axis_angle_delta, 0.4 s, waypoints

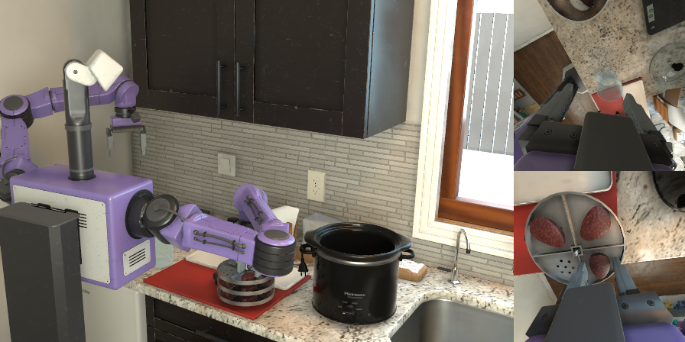R 339 -334 1028, 0 0 -100, -7 -100 0, 48. L 480 202 1277, 0 0 -100, 77 -64 0, 94. Base. Camera -1099 -1089 1780, 86 44 -27, 46 -89 1

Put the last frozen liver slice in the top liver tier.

right position: 6.3 5.2 1.9; rotation: -0.36 -0.93 0.00 0.4
left position: 0.0 0.0 0.0
base: 0.0 0.0 0.0
